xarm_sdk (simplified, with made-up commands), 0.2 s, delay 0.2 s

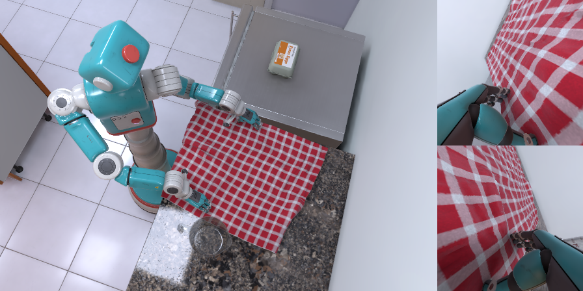R 368 159 918, 14 -7 -99, 52 85 1, 63, tips 10 -5 81, 14 71 81, 3 70 83, -8 70 80, -18 68 68. L 127 417 919, -8 7 -99, -60 -80 -1, 63, tips 10 4 81, 14 -71 82, 3 -71 83, -9 -70 80, -18 -68 68. Camera 614 129 2122, -34 12 -93, 27 96 3
right.set_servo_cartesian([367.8, 158.8, 918.3, 179.3, 9.3, 148.3])
right.set_gripper_position(850)
right.move_thumb(9.9, -4.5, 80.8)
right.move_index(14.3, 71.0, 81.5)
right.move_middle(3.0, 69.8, 82.6)
right.move_ring(-8.3, 69.8, 80.5)
right.move_little(-18.5, 68.1, 67.9)
left.set_servo_cartesian([127.2, 417.2, 918.5, -179.5, 6.1, -36.7])
left.set_gripper_position(850)
left.move_thumb(10.1, 4.1, 80.9)
left.move_index(13.6, -70.5, 81.7)
left.move_middle(2.6, -70.7, 82.5)
left.move_ring(-8.7, -70.2, 79.8)
left.move_little(-18.4, -68.1, 67.9)

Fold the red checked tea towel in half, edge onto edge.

right.set_servo_cartesian([357.5, 148.3, 915.9, 179.7, 9.3, 148.4])
right.move_thumb(13.9, -5.0, 81.2)
right.move_index(14.2, 68.1, 82.5)
right.move_ring(-8.2, 69.9, 80.4)
right.move_little(-18.6, 69.0, 67.4)
left.set_servo_cartesian([120.3, 407.4, 916.9, -179.9, 6.1, -36.8])
left.set_gripper_position(827)
left.move_thumb(11.0, 4.0, 81.1)
left.move_index(14.1, -68.4, 82.2)
left.move_middle(3.4, -66.5, 83.4)
left.move_ring(-8.7, -70.3, 79.8)
left.move_little(-18.6, -68.8, 67.2)
